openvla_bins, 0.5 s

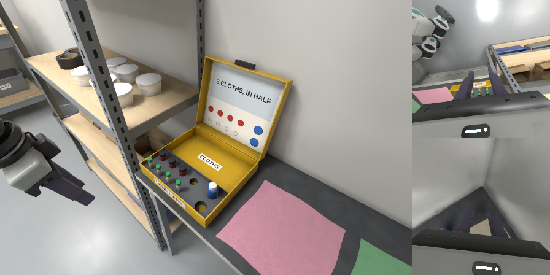R 801 406 249, 39 67 64, 11 65 -75, 40. L -279 122 447, 18 60 78, -74 -44 51, 43. Base. Head 3 41. Camera 551, 0 -75 -66

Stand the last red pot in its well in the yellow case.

129 145 143 128 128 128 80 128 128 128 128 128 128 85 128 128 128 128 128
